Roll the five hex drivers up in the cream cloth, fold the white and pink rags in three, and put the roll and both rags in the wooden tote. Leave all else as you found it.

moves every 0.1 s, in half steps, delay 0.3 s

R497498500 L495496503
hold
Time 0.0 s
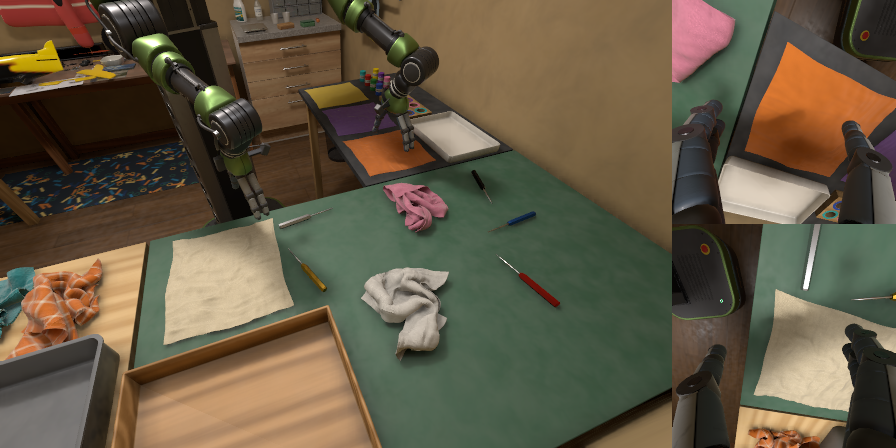C544 R439620396500600500562500422126t500425646i512574647m488574647e389534437 L540620467500600500438500578126t500575645i512426647m488426647e493517498

L495494503
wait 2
R497498503
hold
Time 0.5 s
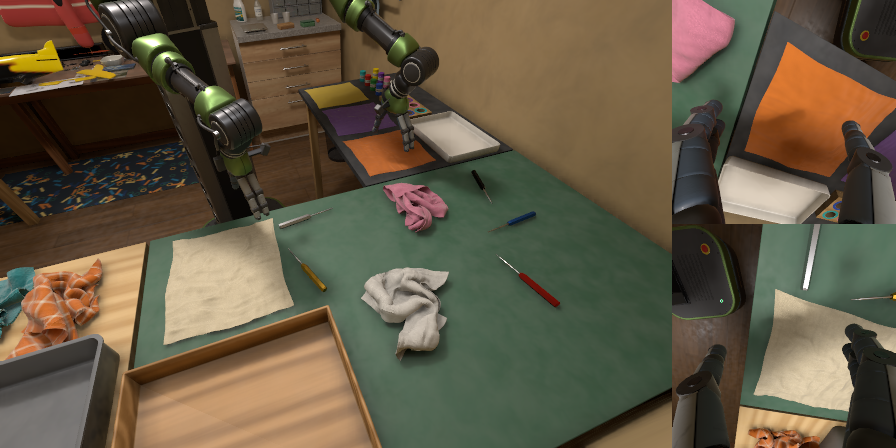C544 R439620396500600500562500422126t500425646i512574647m488574647e390534437 L540620467500600500438500578126t500575645i512426647m488426647e494516498

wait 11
Rt500501500i500499500m500499500 L496494505t500499500i500501500m500501500
R503498505500494497500t500509500i500491500m500491500 L503494513498500499500t500491500i500509500m500509500
R511496512498484496500t500512500i500488500m500488500 L515492523t500488500i500512500m500512500
R524494522496474492500t500511500i500489500m500489500 L528488538497502497500t500489500i500511500m500511500
R531492528496464489500t500510499i500490499m500490499 L541484551496502499500t500489500i500511500m500511500
R538492533496458486500t500511500i500489500m500489500 L545484562496502499500t500489500i500511500m500511500
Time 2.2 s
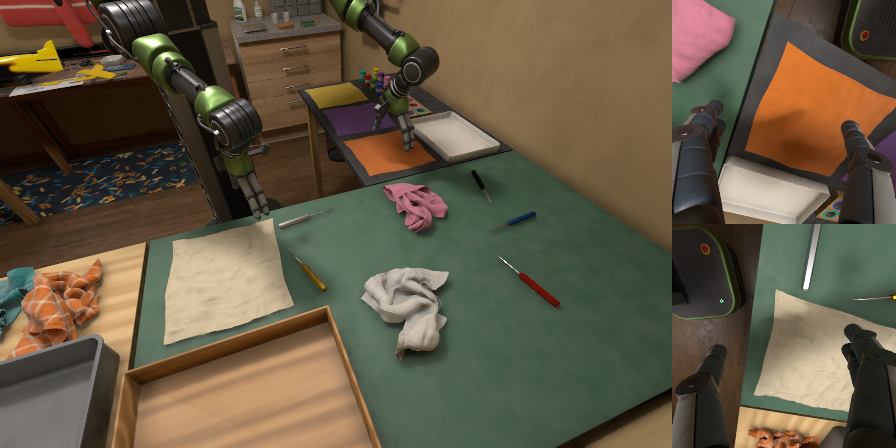C544 R439620396500600500563500422126t500428646i512571647m488571647e390534437 L540620468500600500438500578126t500573646i512429647m488429647e493516498

R537490537494456488500t500511500i500489500m500489500 L550482566494502498500t500489500i500511500m500511500
R535490539496456489500t500512500i500488500m500488500 L547482569t500489500i500511500m500511500
R534490540496456489500t500511497i500489496m500489496 L546482568497502497500t500489497i500511496m500511496
R533490542498456490500t500511492i500489491m500489491 L542480570497500497500t500489493i500511492m500511492
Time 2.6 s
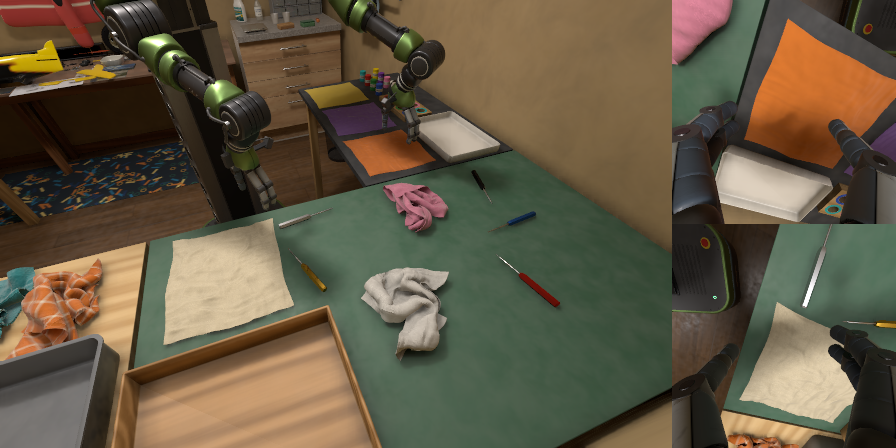C544 R444619400506600499575495434096t500442646i512556647m488556647e390536441 L546619474500600498438502579097t500558646i512444647m488444647e494520504

R530490542498454490500t500513486i500487485m500487485 L540480571497500497500t500488487i500513486m500513486
R529486544496454492500t500512487i500488488m500488488 L537480576497500497500t500488486i500512487m500512487
R526486544496454492500t500511491i500489492m500489492 L535480577t500489490i500511491m500511491
R525486546498456493500t500510496i500490497m500490497 L531480579500502497500t500489495i500510496m500510496
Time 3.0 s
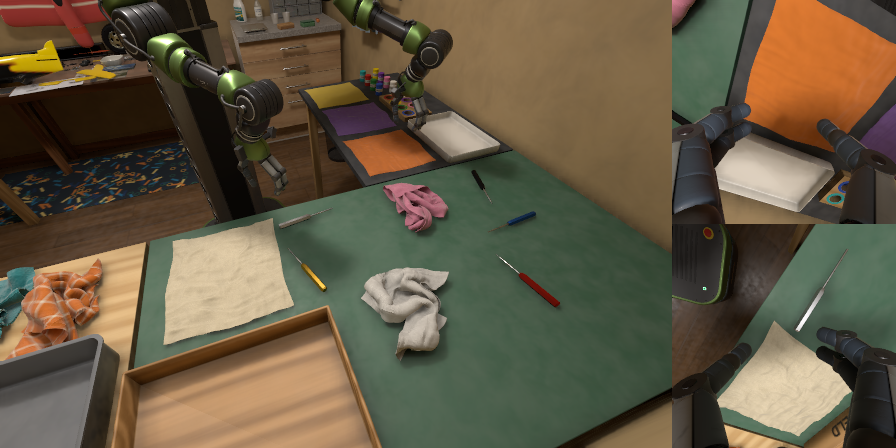C544 R450618406512599499589489456067t500457643i512541643m488541643e390538447 L555616485501600495439504579068t500544643i512458643m488458643e495523511

R522486546498456493500t500501498i500499499m500499499 L531478579t500499498i500500499m500500499
R522484546497456495500t500509496i500494498m500494498 L527478581500500497500t500492496i500506498m500506498
R518486548497454495500t500502499i500499499m500499499 L524478581t500497500i500501500m500501500
R515484548498454496500t500509497i500493498m500493498 L520478583500500497500t500492498i500506499m500506499
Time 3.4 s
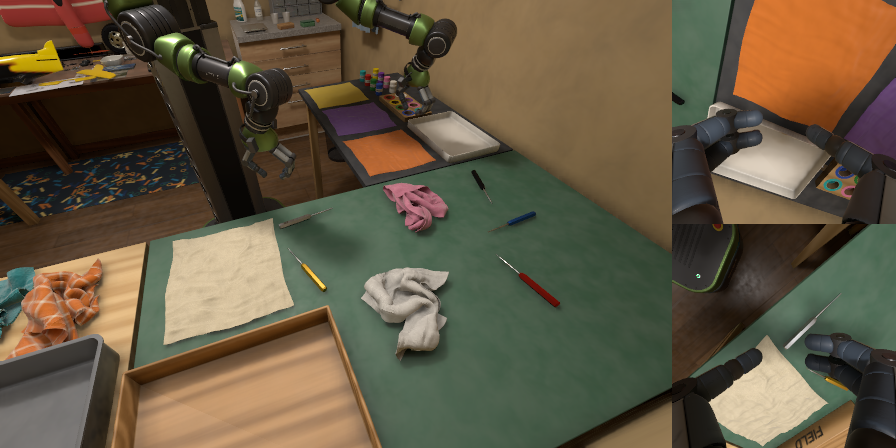C544 R455616413516599501597484480038t500471630i512527631m488527631e389540452 L561613498502600494439506579040t500529630i512473631m488473631e496525518

R512484548497454497500t500501502i500498501m500498501 L517476583t500499502i500502501m500502501
R509482549497456497500t500504499i500497499m500497499 L513476585t500496499i500504499m500504499
R508484548497456497500t500498502i500501501m500501501 L511476586t500491496i500508498m500508498
R508482548497456500500 L509476587501498498500t500501501i500500501m500500501
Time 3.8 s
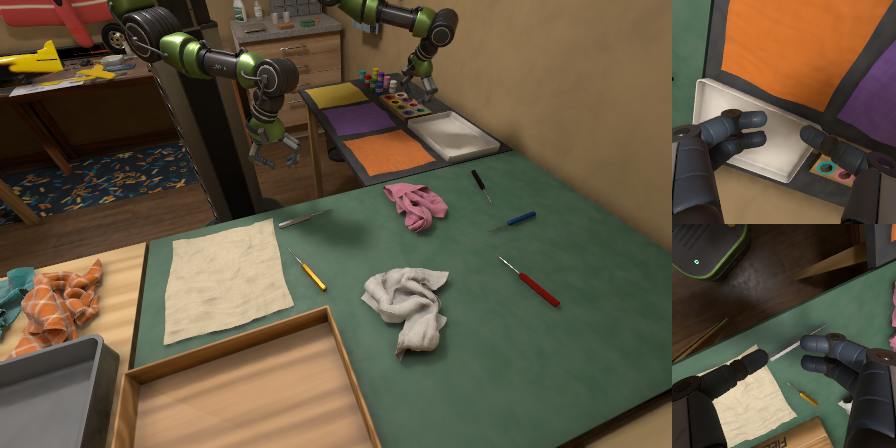C544 R459614421519598504598481506029t500477628i512523630m488523630e388541456 L566610511503600493440507579031t500524628i512476630m488476630e495528525

R505482548497456500500 L506476587
R502482548496456502500 L504476588
R499480548496456502500 L501474588501498498500
R499480546496456502500 L496474587
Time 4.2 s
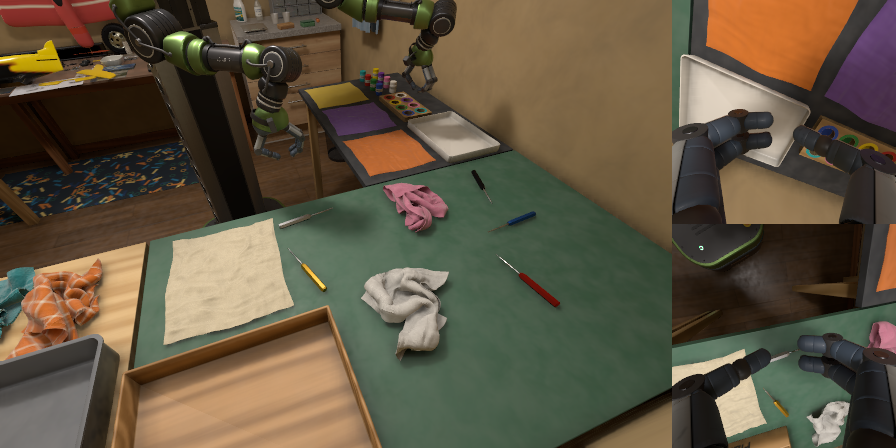C544 R461611429518598507593480531026t500478629i512522630m488522630e386543461 L569607525504600493440508579018t500517626i512482629m488482629e494530531

R496480546496456502500 L492474586503498500500
R495480545495456503500 L489478574
R492478542495458503500 L492482558
R489478542495458506500 L494488536
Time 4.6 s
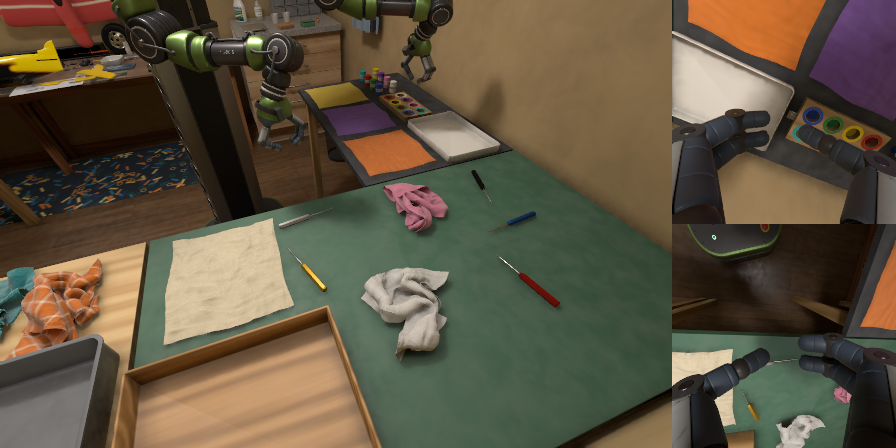C544 R462608437515598509583483554028t500477629i512522630m488522630e384544465 L570603539504600494439508579028t500523629i512478631m488478631e493532538

R487478541495458506500 L495492516500498500500
R487476541494458508500
R487478538492460507500
R486480533493466505500 L497498500
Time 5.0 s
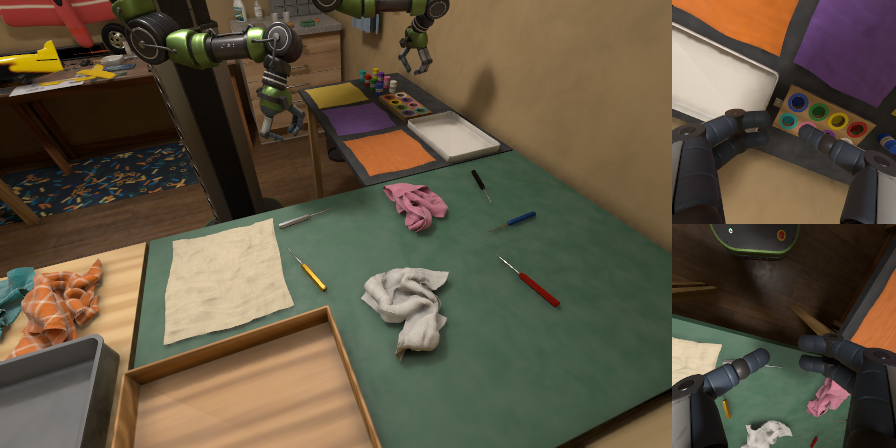C544 R461605444511599509567486573028t500477629i512522630m488522630e382546468 L569600550504600494438507579028t500523629i512478631m488478631e491534542

R488484524496472505500
R492488517
R494494508499492502500
L497498500
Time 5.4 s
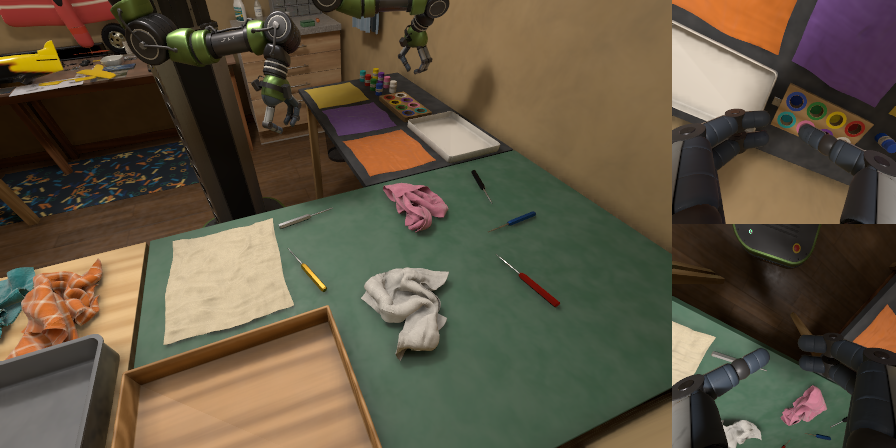C544 R459601450505600507550492586028t500477629i512522630m488522630e379547471 L569600550504600494438507578028t500523629i512478631m488478631e491534542

hold
hold
hold
hold
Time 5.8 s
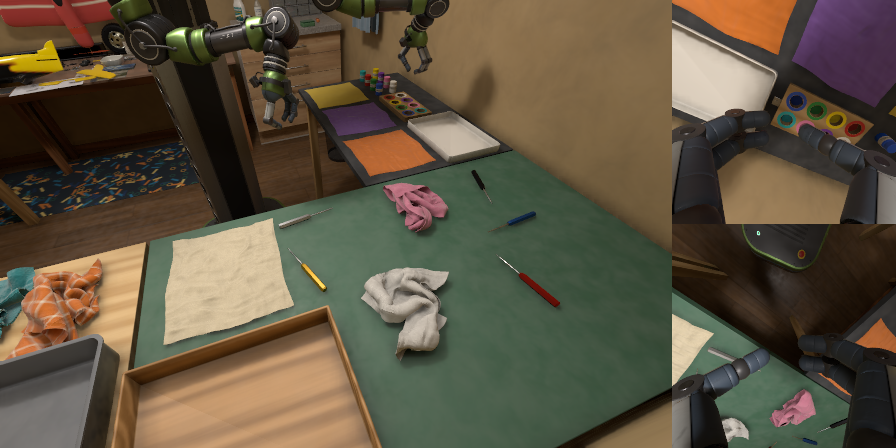C544 R458600452503600506543493590028t500477629i512522630m488522630e378547472 L569600551504600494438507578028t500523629i512478631m488478631e491534542

R494498501 L494496501
L493494502
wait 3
L497498500
B500500493
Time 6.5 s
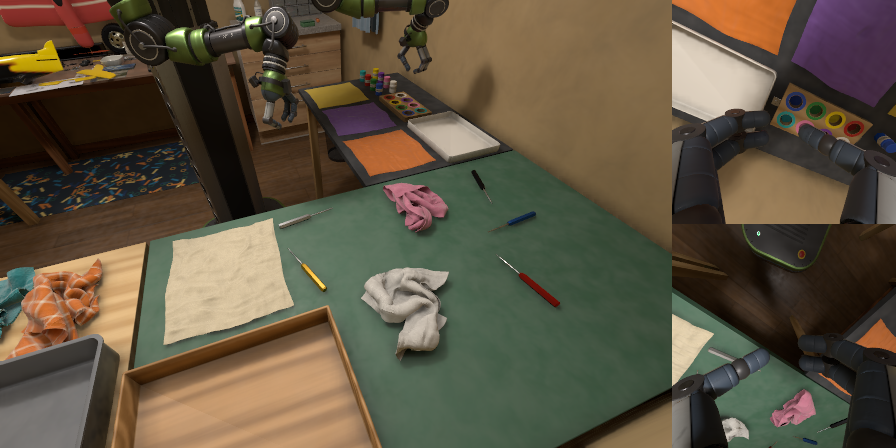C544 R458600452503600506543493590028t500477629i512522630m488522630e378547472 L568600551504600494438507578028t500523629i512478631m488478631e490534542

B500500478
B500500461
B500500448
B500500438
B500500432
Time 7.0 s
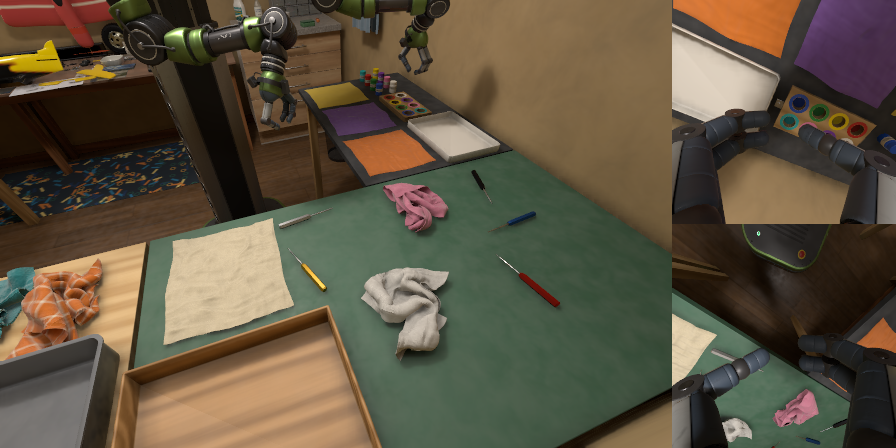C544 R456600451503600506545493589028t500477629i512522630m488522630e376547472 L569600546504600494440507580028t500523629i512478631m488478631e491534539

B500500429
B500500432
B500500439
B500500450
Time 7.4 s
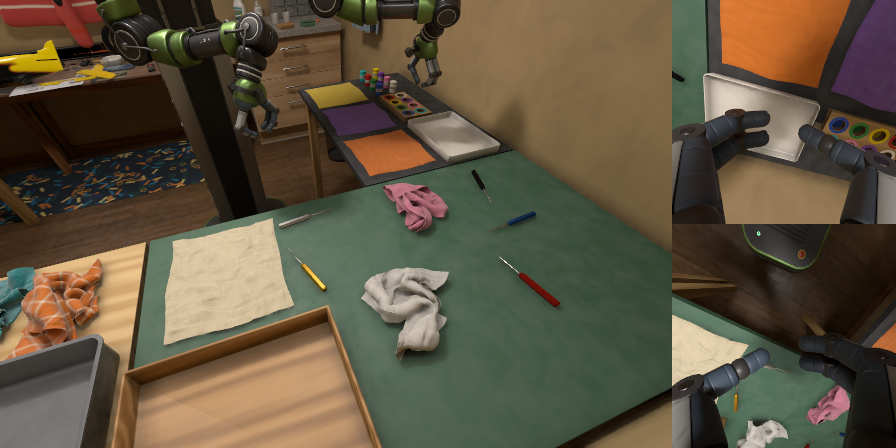C544 R442600438504600506560493579028t500477629i512522630m488522630e367547474 L570600512503600494455507589028t500523629i512478631m488478631e492534519

B500500463
B500500480
B502501494
B507503500
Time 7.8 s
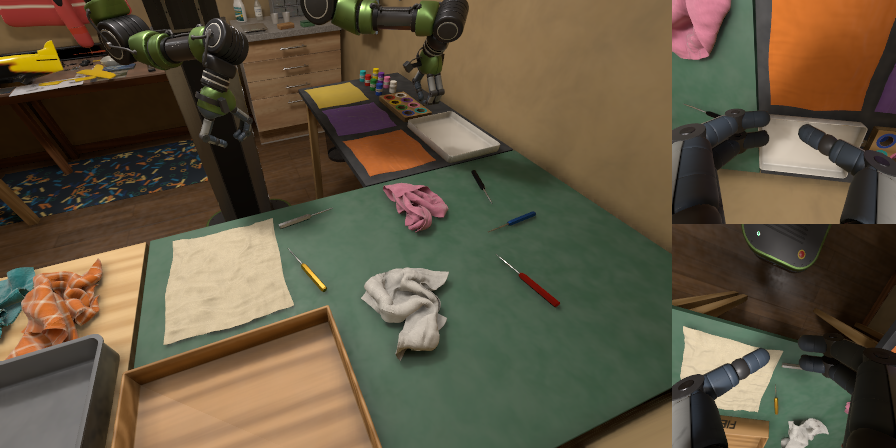C544 R425600428505600505574493567028t500477629i512522630m488522630e358547477 L564600478502600493472507596028t500523629i512478631m488478631e489534499

B515507501
B523510500
B530514500
B537517500
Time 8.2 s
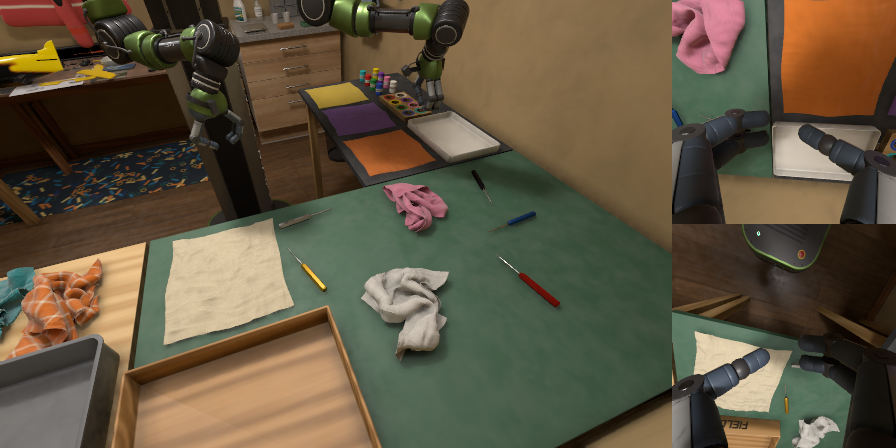C544 R422600426506600504576493565028t500477629i512522630m488522630e357547476 L563599471502600493475507597028t500523629i512478631m488478631e489534494

B543520500
B547521500
B551523500
B554525500
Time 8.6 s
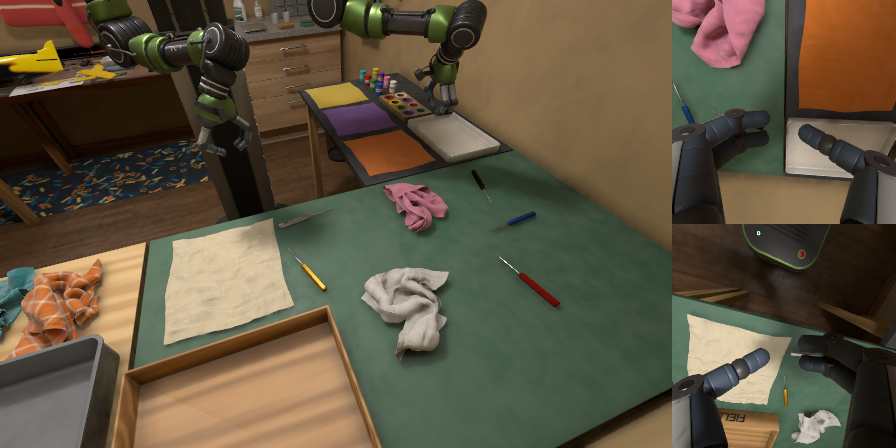C544 R431600416505600504576493565028t500477629i512522630m488522630e366547466 L571599460502600493475507597028t500523629i512478631m488478631e497534484

B556526500
B557526500
B557526500
B555525500
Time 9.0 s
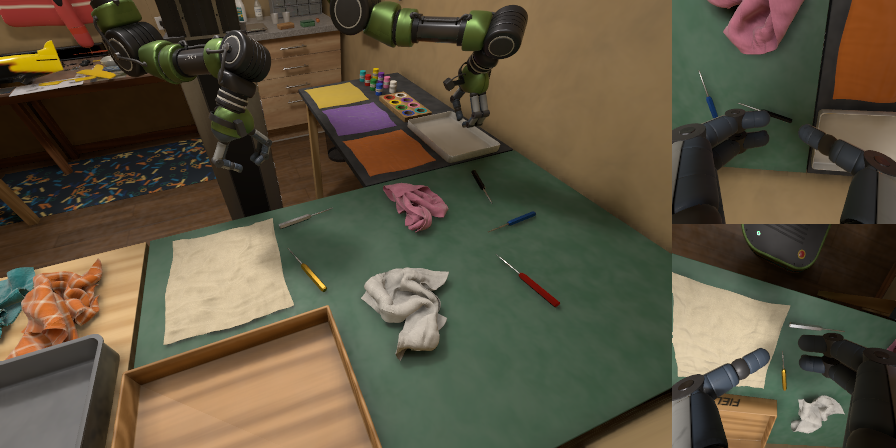C544 R446600397505600504576493565028t500477629i512522630m488522630e380547448 L586599442502600493475507597028t500523629i512478631m488478631e512534466

B552524500
B548522500
B544520500
B538518500
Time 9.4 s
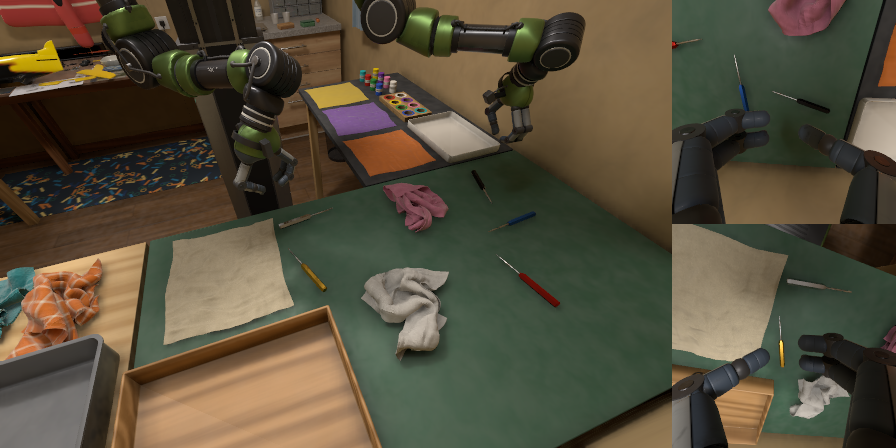C544 R463600376505600505576493565028t500477629i512522630m488522630e397547427 L603600421502600493475507597028t500523629i512478631m488478631e529534445

B532515500
B525511500
B518508500
B510505500
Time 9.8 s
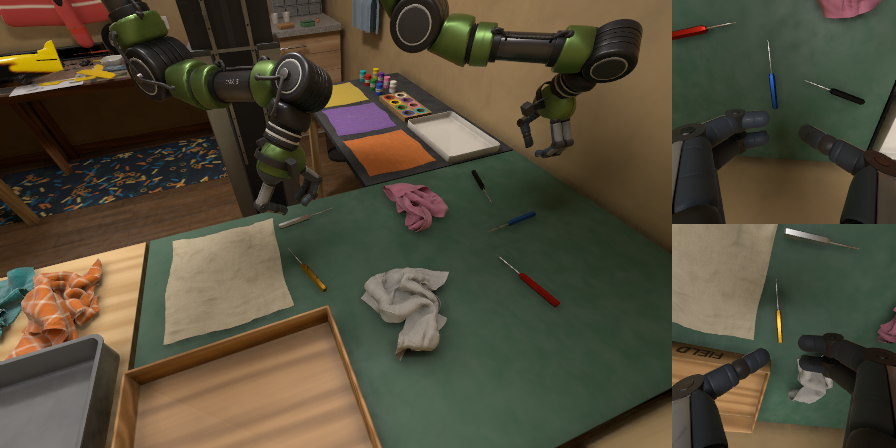C544 R476600360505600505576493565028t500477629i512522630m488522630e410547411 L617600405502600493475507597028t500523629i512478631m488478631e542534429

hold
hold
hold
hold
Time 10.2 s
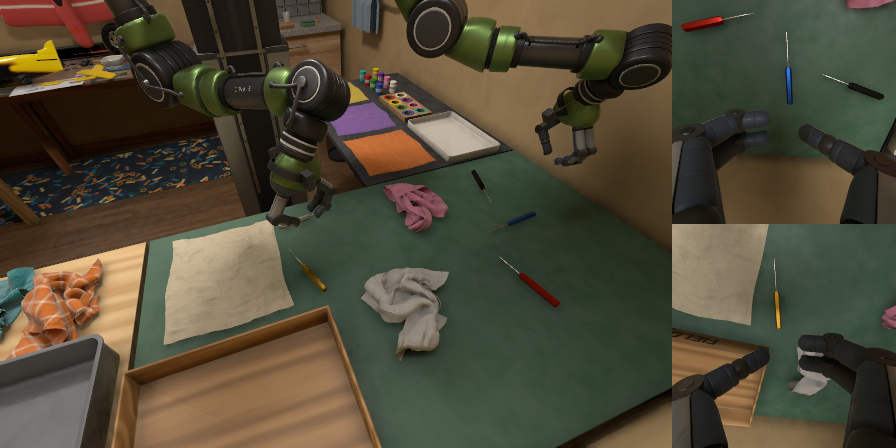C544 R482600353505600505576493565028t500477629i512522630m488522630e416548404 L622600397501600493475507597028t500523629i512478631m488478631e547534422

hold
hold
hold
hold
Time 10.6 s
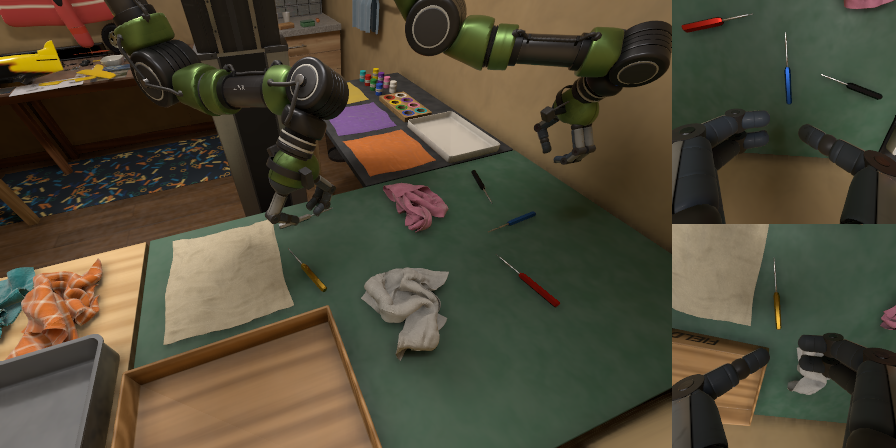C544 R481600354505600504576493565028t500477629i512522630m488522630e416547404 L622599398502600493475507597028t500523629i512478631m488478631e548534422

hold
hold
R498504501e503504497 L498504501e505502497
R498516499e505516497 L498516499e505514497
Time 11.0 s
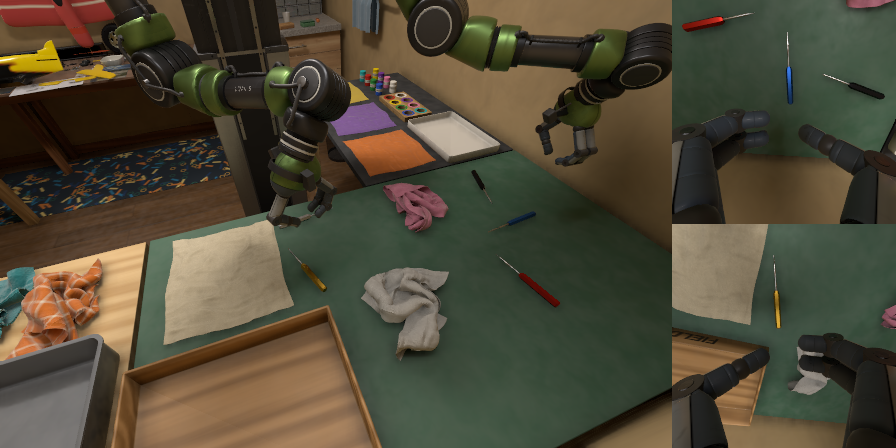C544 R482600353505600505576493565028t500477629i512522630m488522630e416547404 L622600398502600493475507597028t500523629i512478631m488478631e548534422

R498532499e503532497 L498532499e503530497
R498548499e502544499 L498546499e502544499
R498562501e502552499 L498560501e502550499
R498564501e502554499 L498562501e502552499
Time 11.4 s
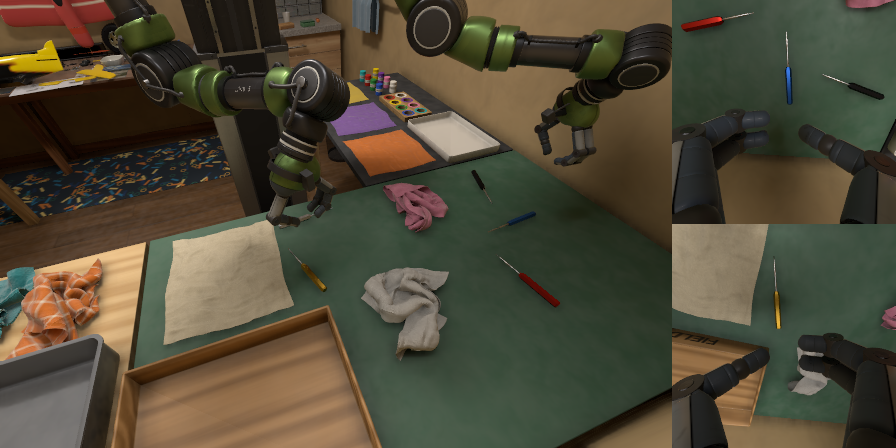C544 R482601353505600504576493565028t500477629i512522630m488522630e416548404 L622601398502600493475507597028t500523629i512478631m488478631e548535422

R497560503e502554499 L497558503e502552499
R498554501e502554499 L498552501e502552499
R498554501e502554499 L498552501e502552499
R498552501e502554499 L498552501e502552499
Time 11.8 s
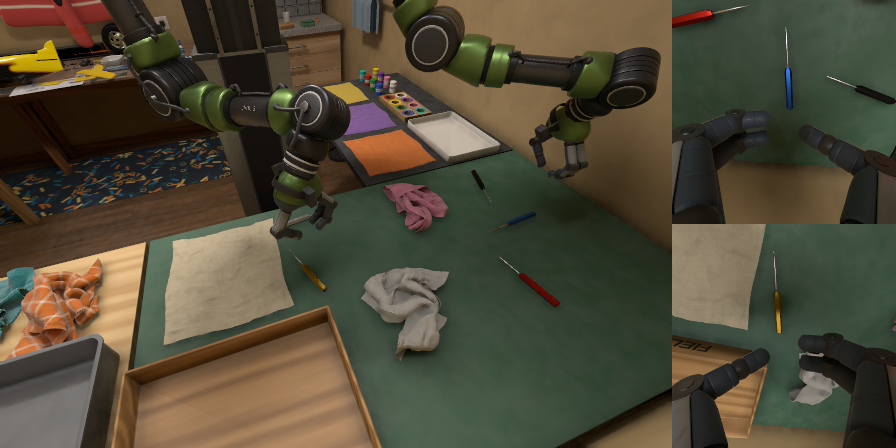C544 R482610353505600505576493565028t500477629i512522630m488522630e416556404 L622610398502600493475507597028t500523629i512478631m488478631e548542422

R498552501e502554499 L498552501e502552499
R498554501e502554499 L498552501e502552499
R498552501e502554499 L498550501e502552499
R498552501e502554499 L498550501e502552499
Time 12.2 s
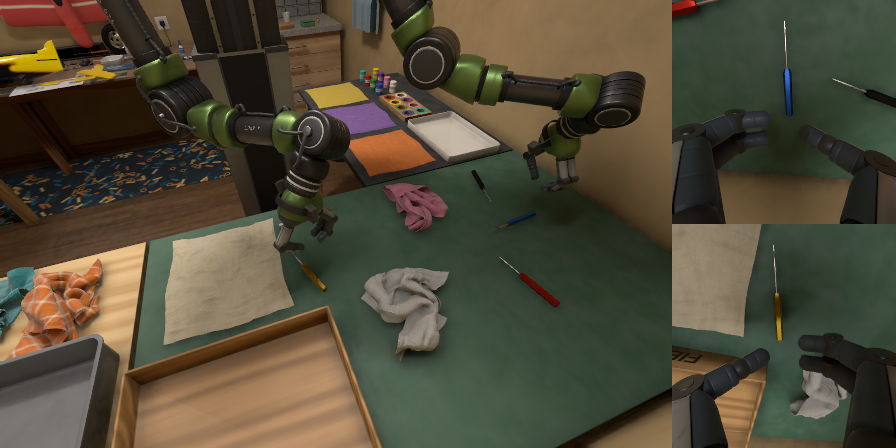C544 R482619353505600505576493565028t500477629i512522630m488522630e416565404 L622619398502600493475507597028t500523629i512478631m488478631e548551422

R498552501e502554499 L498550501e502552499
R498550501e502554499 L498548501e502554499
R498542501e502554499 L498540501e500554500
R498526501e502540499 L498526501e500540500
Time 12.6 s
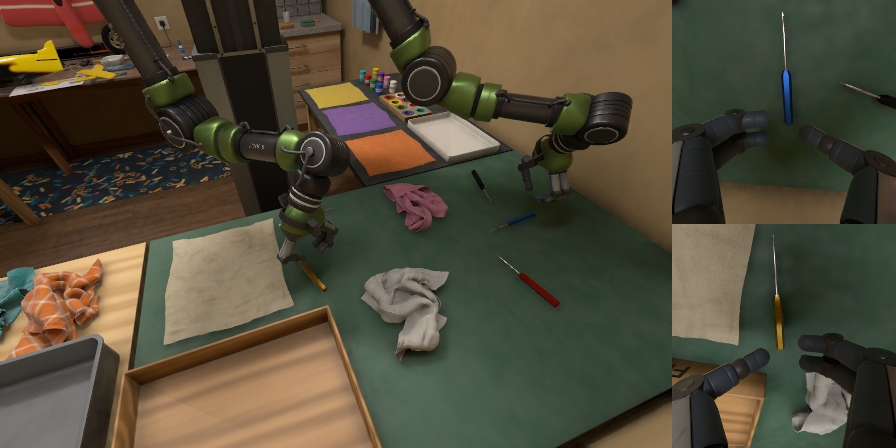C544 R482628353505600505576493565028t500477629i512522630m488522630e416574404 L622628398502600493475507597028t500523629i512478631m488478631e548560422

hold
hold
hold
hold
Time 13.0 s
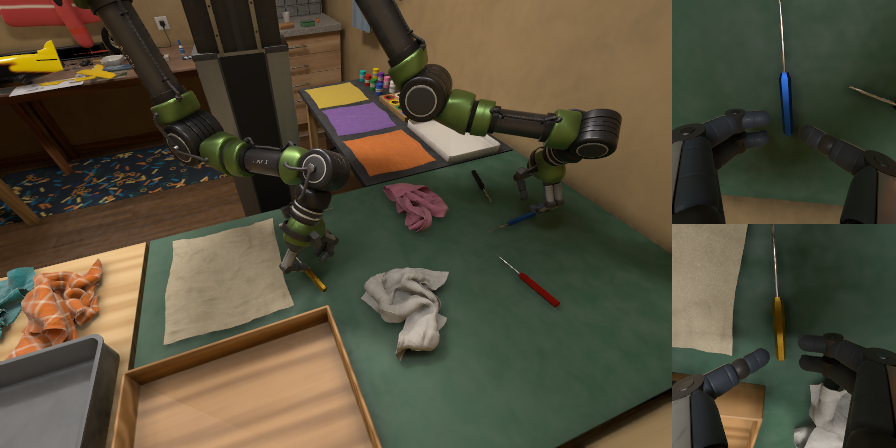C544 R481636353505600505576493565028t500477629i512522630m488522630e416583404 L622635398502600493475507597028t500523629i512478631m488478631e548569422

R498506501 L496504501502496501500
R498512501498502501500 L496510501502494501500
R495520503497504503500 L494520498504488501500
R495526505497504505500 L492526498506484502500
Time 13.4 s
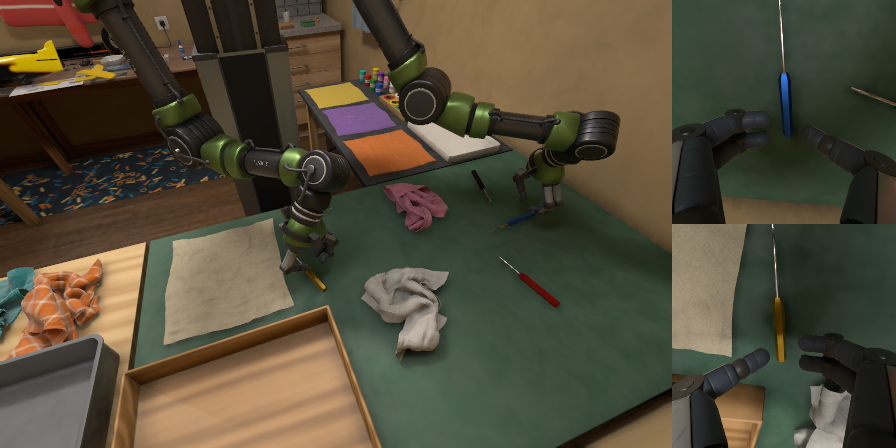C544 R481636353505600504576493565028t500477629i512522630m488522630e416584404 L622636398502600493475507597028t500523629i512478631m488478631e548570422

R493530504496504507500 L493532496508482502500
R493532504494504507500 L492532498508482502500
R493528502495504505500 L492526498506484502500
R495522503495504503500 L492520500506488502500
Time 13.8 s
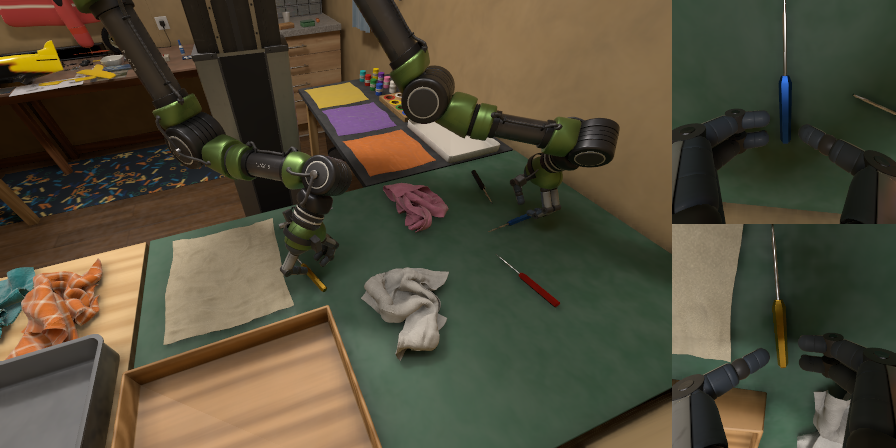C544 R481639353503600503577495563028t500477629i512522630m488522630e416584404 L621639397501600496468504595028t500523629i512478631m488478631e549569421

L494510500502492501500
R497506503
L498500501500498500500
hold
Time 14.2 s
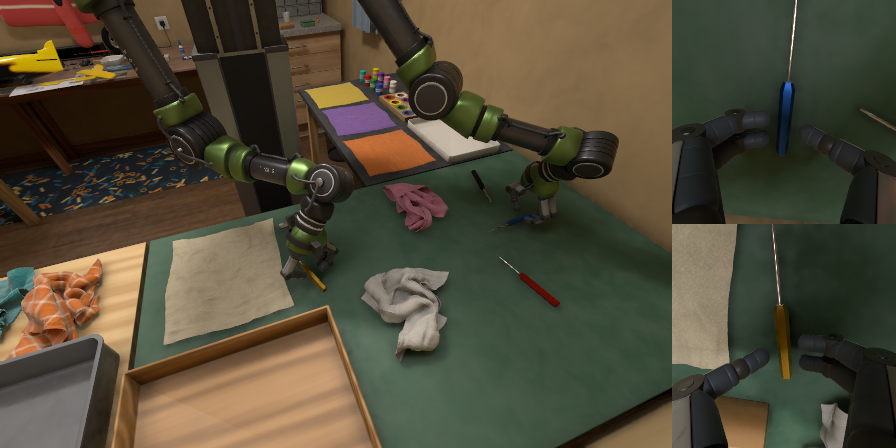C544 R480644353500600500579500562028t500477629i512522630m488522630e417583404 L621644397500600500460500592028t500523629i512478631m488478631e552566418

hold
hold
R498502501 L498500499
R498506501 L498504501
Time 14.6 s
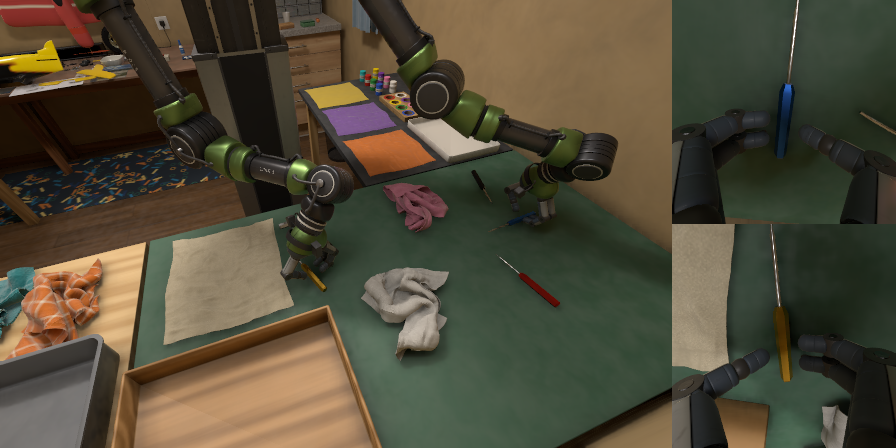C544 R480644354500600500579500561028t500477629i512522630m488522630e417583404 L621645397500600500459500591028t500523629i512478631m488478631e553565418

R498512501 L498510501
R498516501 L498514501
R498518499 L498518501
R498518499 L498518501
R498516499 L496516501
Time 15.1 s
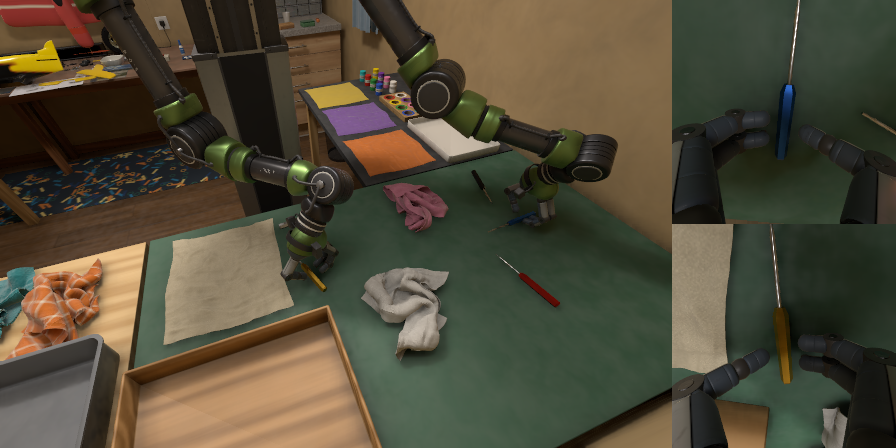C544 R480646354500600500579500561028t500477629i512522630m488522630e417583404 L621645397500600500459500591028t500523629i512478631m488478631e553565418

R498512501 L498512501
R498508501
hold
Rt500499501
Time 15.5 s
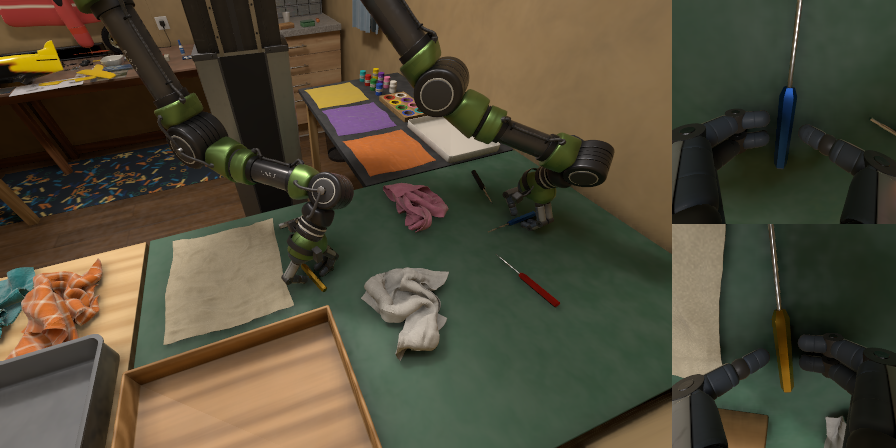C544 R480649353500600500579500561028t500477629i512522630m488522630e417583404 L621649397500600500459500591028t500523629i512478631m488478631e555563417

hold
Rt500499502
Lt500500502
Rt500503501i500495500m500495500 Lt500496501i500505500m500505500
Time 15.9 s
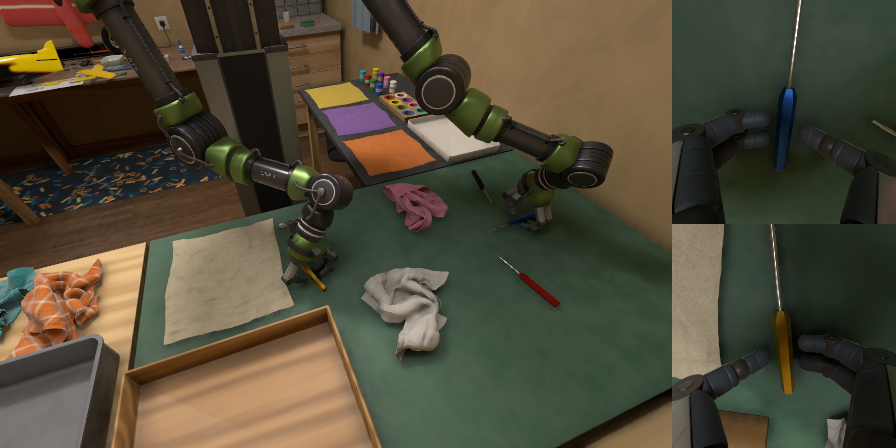C544 R480649353500600499579500561027t500478628i512522630m488522630e418583404 L621649397500600500459500591028t500523629i512478631m488478631e556562417

Rt500504501
R499504504502500501500 Lt500495501i500505500m500505500
Rt500504501i500495500m500495500 Lt500495501i500505500m500505500
Rt500504501 Li500505500m500505500
Rt500504501i500495501m500495501 Lt500495500i500505500m500505500
Rt500504500i500495500m500495500 Lt500495500i500505500m500505500
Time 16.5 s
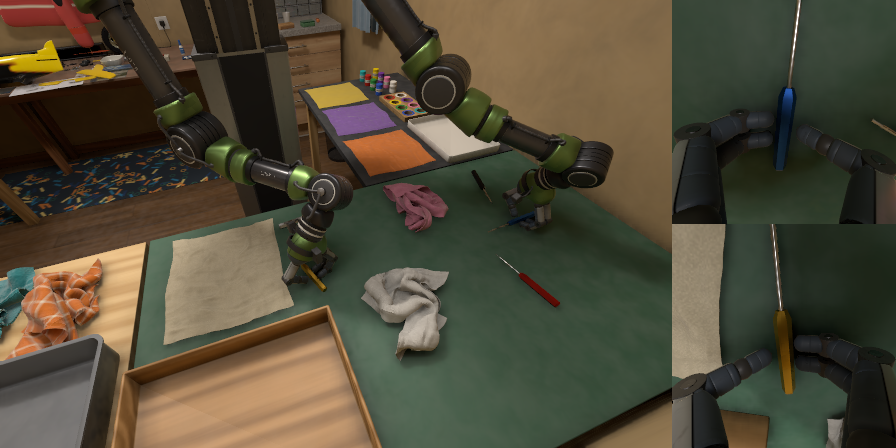C544 R480649353500600499579500561020t500480629i512518630m488518630e418583404 L621649397500600500459500591020t500520629i512482631m488482631e556562417

Rt500500501i500495500m500495500 L496504499t500499499i500501499m500501499
R499506502t500501500i500499499m500499499 Lt500498498i500502498m500502498
Rt500503498i500499498m500499498 Lt500496498i500503498m500503498
Rt500504498i500499498m500499498
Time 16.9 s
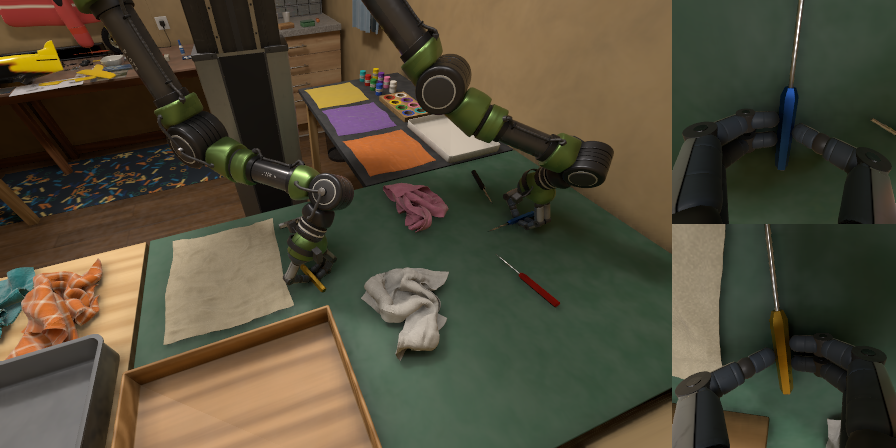C544 R480649353500600500579501561013t500483629i512513631m488513631e418583404 L621649397500600500459500591013t500517630i512487631m488487631e556562417

Ri500498499m500498499 Li500502499
Lm500502499
hold
hold
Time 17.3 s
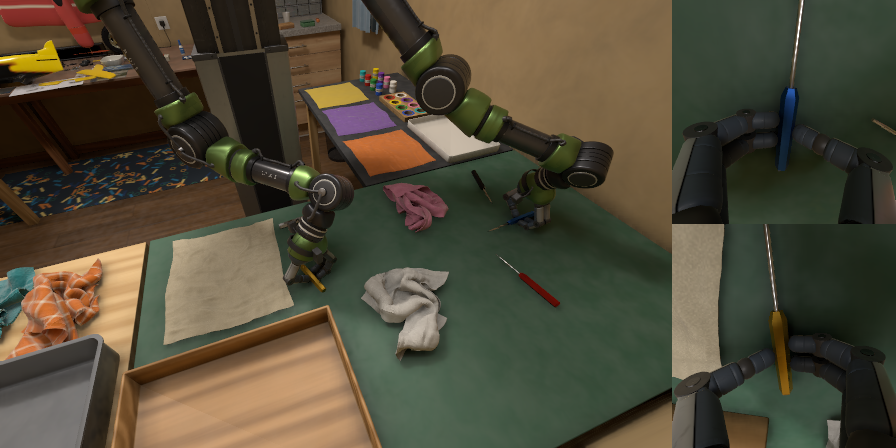C544 R480649353500600500579501561012t500483628i512513630m488513630e418583404 L621649397500600500459500591012t500516629i512487630m488487630e555562417

R499498502 L496498501
R499494502 L496492501
R499486502 L496484501
R498478501 L498476501
R497472503 L498472501
R498472501t500502500i500498499m500498499 L497470503i500503499m500503499
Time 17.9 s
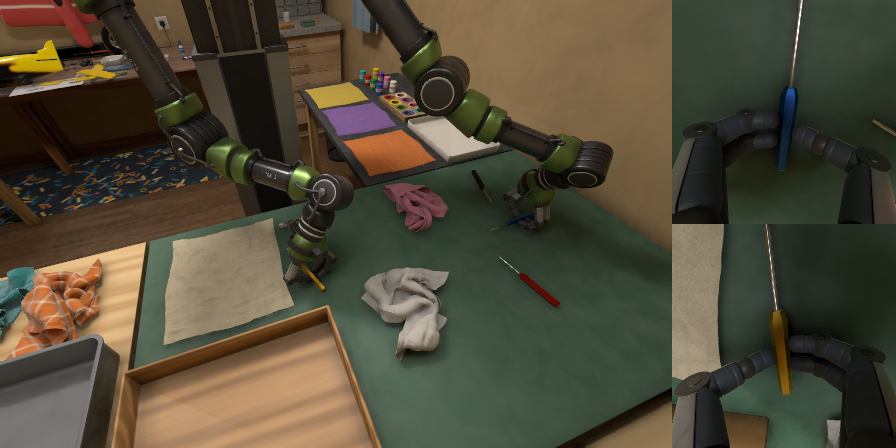C544 R480649353500600500579500561012t500484628i512513630m488513630e418583404 L621649397500600500459500591012t500516629i512487630m488487630e555563417

R498472501t500502500 L498470501
R498472501 L498470501
R498476501t500502502i500497501m500497501 L498474501t500498500i500503499m500503499
R498482501t500502502i500497501 L498480501
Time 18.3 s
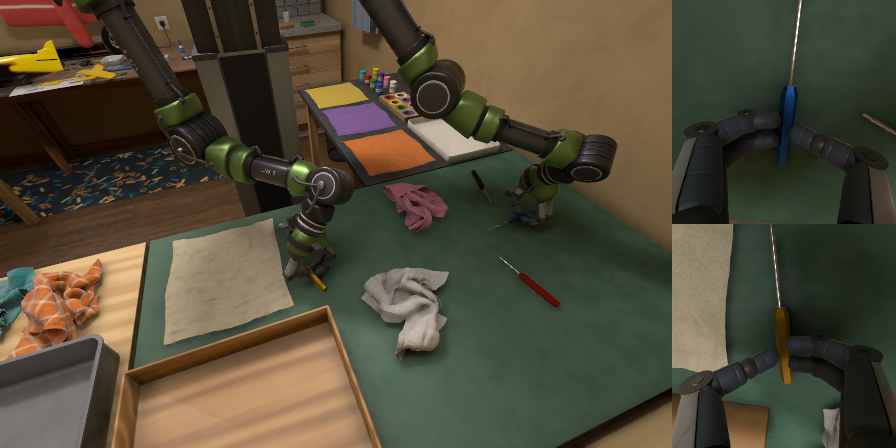C544 R480645354500600500579500561007t500487627i512511629m488511629e417583404 L621645397500600500459500591008t500514628i512488630m488488630e553565418

R498488501t500503502i500496501m500496501
Rt500504501i500496501m500496501 L498492501t500497499i500503498m500503498
Rt500505500m500496500
Rt500501499i500499499m500499499
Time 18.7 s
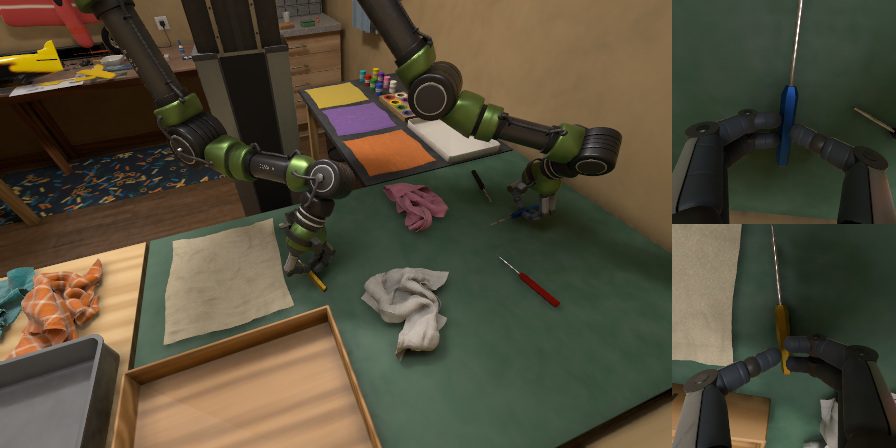C544 R480641354500600500579500561002t500489629i512508630m488508630e417583404 L621641397500600500459500591008t500514629i512489630m488489630e552566419

Rt500503498i500497499m500497499
R498498501t500504497i500497498m500497498
R498494501501500498500t500499499i500502500m500502500
R498488501t500489501i500512501m500512501
R498482501503500495500t500483502i500517501m500518501
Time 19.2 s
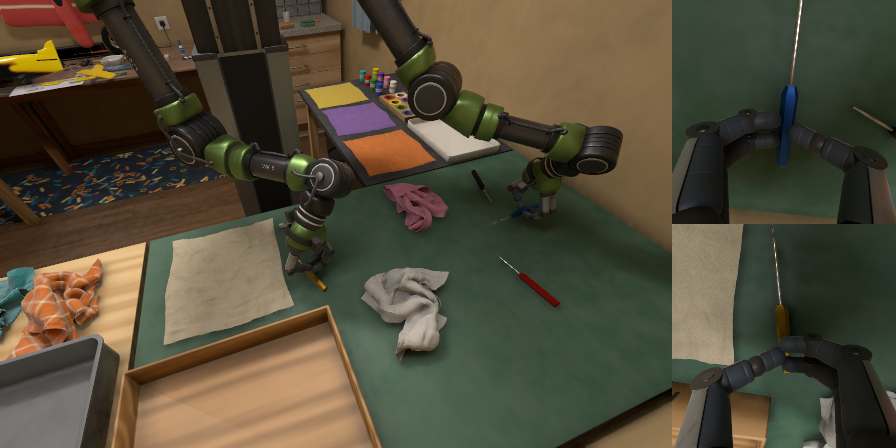C544 R480641354500600500579500561000t500493629i512504630m488504630e417583404 L621641397500600500459500591008t500514629i512489630m488489630e552566419

R498476501504500493500t500485501i500516500m500516500
R496478501i500510500m500510500
R496480499503500495500
hold
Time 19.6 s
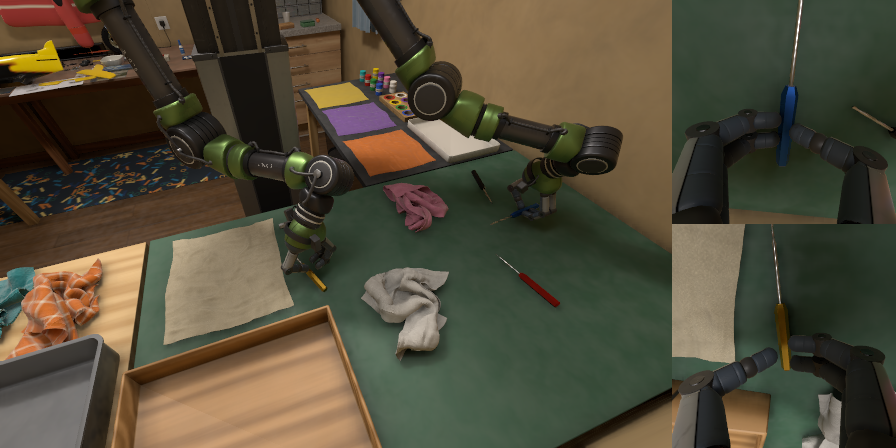C544 R480639354501600501579498561017t500482630i512516631m488516631e417583404 L621641397500600500459500591008t500514629i512489630m488489630e552566419

hold
hold
R499498502
hold
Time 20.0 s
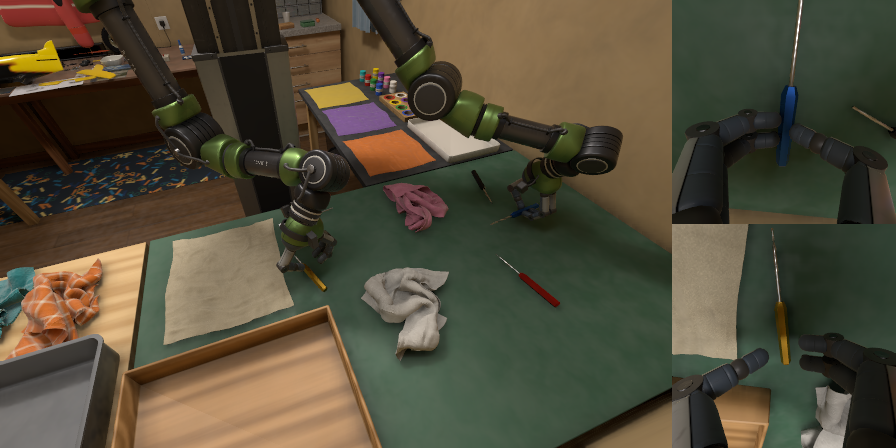C544 R480636353504600503579495561029t500476629i512522631m488522630e416584404 L621641397500600500459500591008t500514629i512489630m488489630e552566419

hold
Rt500498502i500502502m500502502
Rt500486512i500513511m500513511
Rt500468517i500531517m500531517
Rt500457514i500539514m500539514
Rt500464505i500534506m500534506
hold
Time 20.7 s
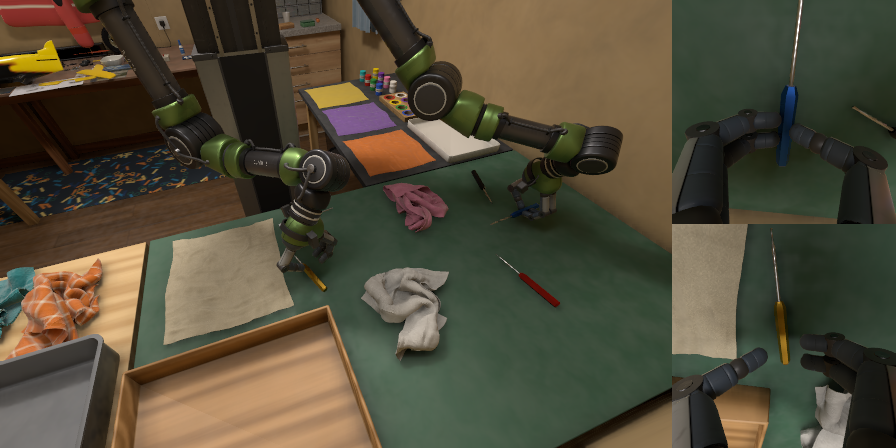C544 R480636353504600503579495561036t500472633i512526634m488526634e416584404 L621641397500600500459500591008t500514629i512489630m488489630e552566419

Rt500491498i500512498m500512498 Lt500498500i500504498m500504498
Rm500506499
hold
Rt500509500i500492500m500491500
